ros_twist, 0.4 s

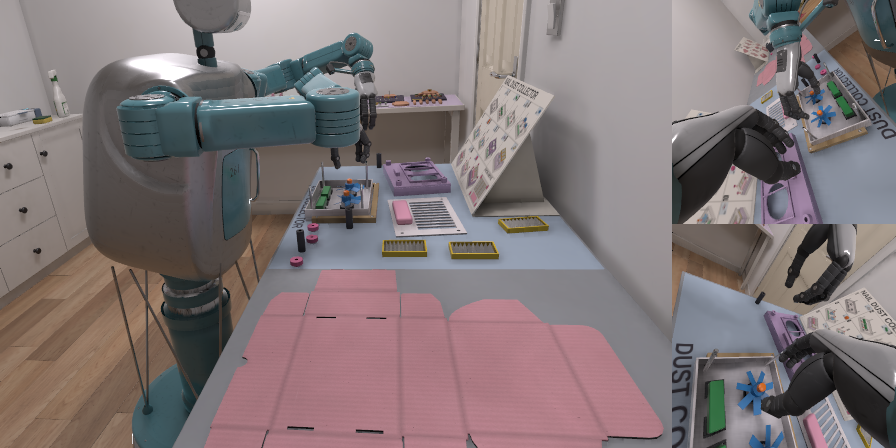R 392 190 102, 0 0 -100, 71 71 0, 60, tips 15 11 125, 24 86 125, 6 87 125. L 431 335 168, 0 0 -100, -34 94 0, 22, tips 15 -28 125, 24 -66 126, 7 -66 125. Base. Camera 513 -970 418, -13 91 -39, 99 11 -6

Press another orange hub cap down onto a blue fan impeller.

right_twist: {linear: {x: 0.000, y: 0.000, z: 0.000}, angular: {x: 0.00, y: 0.00, z: 0.00}}
right_gripper: {position: 0.026}
right_thumb: {thumb_x: 0.002, thumb_y: 0.026, thumb_z: 0.000}
right_index: {index_x: 0.000, index_y: -0.038, index_z: -0.001}
right_middle: {middle_x: 0.000, middle_y: -0.038, middle_z: 0.000}
left_twist: {linear: {x: 0.000, y: 0.000, z: 0.000}, angular: {x: 0.00, y: 0.00, z: 0.00}}
left_gripper: {position: 0.023}
left_thumb: {thumb_x: 0.000, thumb_y: 0.000, thumb_z: 0.000}
left_index: {index_x: 0.000, index_y: 0.000, index_z: 0.000}
left_middle: {middle_x: 0.000, middle_y: 0.000, middle_z: 0.000}
cmd_vel: {linear: {x: 0.000, y: 0.000}, angular: {z: 0.000}}
